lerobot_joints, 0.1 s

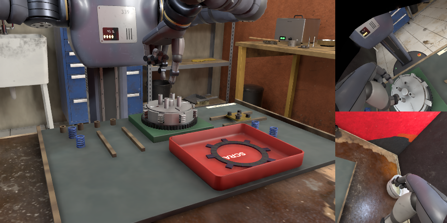R joints 107 70 -70 118 -103 106 -117, 461 -345 297, 0 0 -100, 92 -39 0, 96, tips 15 -12 123, 21 106 124, 4 106 125, -13 107 122, -28 104 102. L joints 93 15 -87 77 129 -106 -105, 448 33 138, -3 -1 -100, 99 12 -3, 16, tips 15 -25 124, 16 -68 126, 7 -43 74, -10 -40 65, -22 -39 58. Torso joints 531. Camera 1060 -232 268, -87 38 -31, 40 92 2
{"right_j1.pos": 107.3, "right_j2.pos": 70.3, "right_j3.pos": -69.6, "right_j4.pos": 118.1, "right_j5.pos": -102.9, "right_j6.pos": 105.8, "right_j7.pos": -116.8, "right_grip.pos": 100, "right_thumb_x.pos": 15.0, "right_thumb_y.pos": -12.0, "right_thumb_z.pos": 123.1, "right_index_x.pos": 21.1, "right_index_y.pos": 105.6, "right_index_z.pos": 124.2, "right_middle_x.pos": 4.0, "right_middle_y.pos": 106.3, "right_middle_z.pos": 125.3, "right_ring_x.pos": -12.5, "right_ring_y.pos": 106.7, "right_ring_z.pos": 121.6, "right_little_x.pos": -28.1, "right_little_y.pos": 104.4, "right_little_z.pos": 102.2, "left_j1.pos": 92.9, "left_j2.pos": 15.5, "left_j3.pos": -87.5, "left_j4.pos": 76.7, "left_j5.pos": 129.2, "left_j6.pos": -106.2, "left_j7.pos": -104.9, "left_grip.pos": 17, "left_thumb_x.pos": 14.8, "left_thumb_y.pos": -24.8, "left_thumb_z.pos": 124.4, "left_index_x.pos": 15.5, "left_index_y.pos": -68.3, "left_index_z.pos": 125.9, "left_middle_x.pos": 6.6, "left_middle_y.pos": -43.2, "left_middle_z.pos": 73.7, "left_ring_x.pos": -9.8, "left_ring_y.pos": -40.5, "left_ring_z.pos": 65.3, "left_little_x.pos": -21.7, "left_little_y.pos": -39.2, "left_little_z.pos": 57.8, "t1.pos": 530.9}

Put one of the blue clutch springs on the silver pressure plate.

{"right_j1.pos": 107.5, "right_j2.pos": 70.2, "right_j3.pos": -69.5, "right_j4.pos": 117.8, "right_j5.pos": -102.8, "right_j6.pos": 105.9, "right_j7.pos": -116.9, "right_grip.pos": 100, "right_thumb_x.pos": 14.9, "right_thumb_y.pos": -12.0, "right_thumb_z.pos": 123.1, "right_index_x.pos": 21.1, "right_index_y.pos": 105.6, "right_index_z.pos": 124.2, "right_middle_x.pos": 3.9, "right_middle_y.pos": 106.3, "right_middle_z.pos": 125.3, "right_ring_x.pos": -12.6, "right_ring_y.pos": 106.7, "right_ring_z.pos": 121.6, "right_little_x.pos": -28.2, "right_little_y.pos": 104.3, "right_little_z.pos": 102.2, "left_j1.pos": 93.9, "left_j2.pos": 11.8, "left_j3.pos": -88.1, "left_j4.pos": 74.6, "left_j5.pos": 130.8, "left_j6.pos": -101.0, "left_j7.pos": -97.9, "left_grip.pos": 15, "left_thumb_x.pos": 14.6, "left_thumb_y.pos": -26.1, "left_thumb_z.pos": 124.4, "left_index_x.pos": 15.4, "left_index_y.pos": -68.1, "left_index_z.pos": 125.9, "left_middle_x.pos": 6.6, "left_middle_y.pos": -43.3, "left_middle_z.pos": 74.4, "left_ring_x.pos": -9.9, "left_ring_y.pos": -40.3, "left_ring_z.pos": 65.8, "left_little_x.pos": -21.6, "left_little_y.pos": -39.2, "left_little_z.pos": 58.8, "t1.pos": 528.7}
